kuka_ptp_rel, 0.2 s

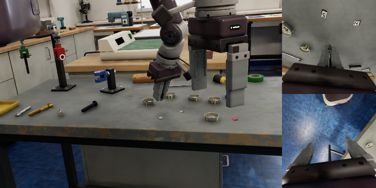R joints -2 25 45 91 0 19 2, 412 -176 181, 0 0 -100, 0 100 0, 94. L joints -6 82 -2 81 137 -34 -33, 479 233 44, -9 39 -92, -98 -22 0, 10. Torso joints 860. Camera 142 -570 333, 31 90 -31, 93 -35 -8

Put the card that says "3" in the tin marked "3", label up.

R: PTP_REL {A1 0.05, A2 0.01, A3 0.01, A4 0.00, A5 0.05, A6 -0.01, A7 -0.10}
L: PTP_REL {A1 3.37, A2 -1.49, A3 1.60, A4 2.25, A5 -5.16, A6 2.06, A7 2.09}
L: GRIP(0.4)
